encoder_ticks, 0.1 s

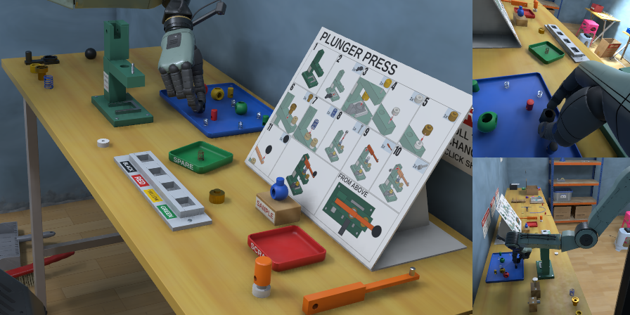R joints 36 25 64 -41 -91 125, 451 -462 36, 15 -31 -94, -90 -44 0, 13, tips 20 33 149, 20 78 150, 8 53 84, -13 49 75. Torso joints 732. Camera -740 -1565 623, 71 58 -40, 65 -75 6
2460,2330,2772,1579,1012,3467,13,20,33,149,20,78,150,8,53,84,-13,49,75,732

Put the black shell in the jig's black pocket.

2456,2293,2866,1558,1001,3451,0,21,43,147,21,69,147,8,53,80,-13,49,72,732
